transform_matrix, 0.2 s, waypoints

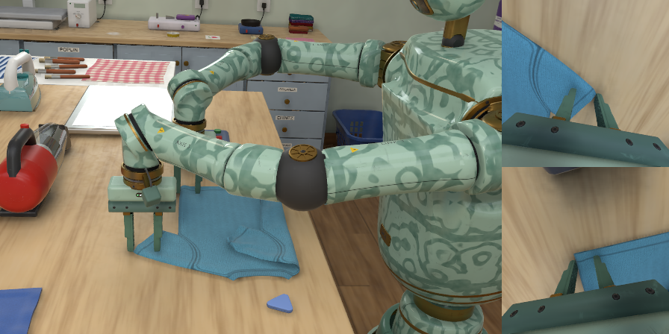R 551 -151 895, 0 1 -100, -100 0 0, 31. L 628 82 895, -1 0 -100, 100 0 -1, 35. Base. Camera 564 976 1433, -12 -91 -40, -99 10 6
right matrix: -0.005 -1.000 0.005 0.551 -1.000 0.005 0.009 -0.151 -0.009 -0.005 -1.000 0.895; gripper: 0.031
left matrix: 0.004 1.000 -0.005 0.628 1.000 -0.004 0.004 0.082 0.004 -0.005 -1.000 0.895; gripper: 0.035
base: 0.000 0.000 0.000

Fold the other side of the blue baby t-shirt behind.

right matrix: -0.004 -1.000 0.012 0.550 -1.000 0.004 0.009 -0.151 -0.009 -0.012 -1.000 0.894; gripper: 0.034
left matrix: 0.005 1.000 -0.004 0.628 1.000 -0.005 0.004 0.082 0.004 -0.004 -1.000 0.895
